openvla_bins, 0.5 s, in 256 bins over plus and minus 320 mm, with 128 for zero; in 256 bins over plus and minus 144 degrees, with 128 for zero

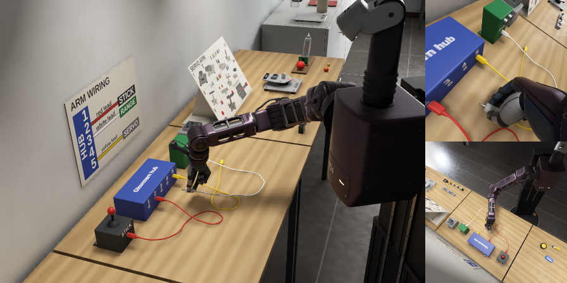R -73 154 1620, -29 95 10, 33 0 94, 8, tips 12 27 104, 20 47 106, 6 49 104, -8 36 47, -18 35 43. Base. Camera 1003, -4 -87 -50

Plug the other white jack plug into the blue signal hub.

117 131 133 127 130 130 0 128 128 128 128 128 128 128 128 128 128 128 128 128 128 128 128 128 128
